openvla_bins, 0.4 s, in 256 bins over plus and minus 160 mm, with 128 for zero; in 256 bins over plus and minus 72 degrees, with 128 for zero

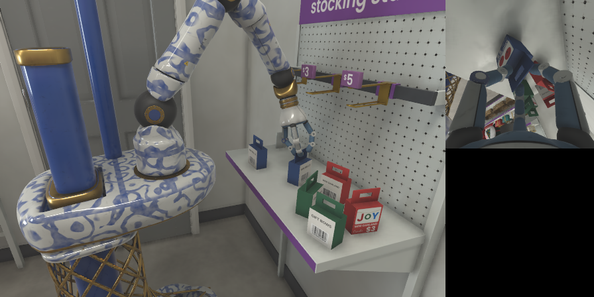R 259 7 897, 26 96 11, 62 -8 -78, 35, tips 0 -23 148, 24 14 147, -23 13 147. Base. Camera 461, -2 -93 -38

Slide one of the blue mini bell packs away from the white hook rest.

128 128 128 128 128 128 43 128 139 125 128 128 128 128 128 128 128 128 128
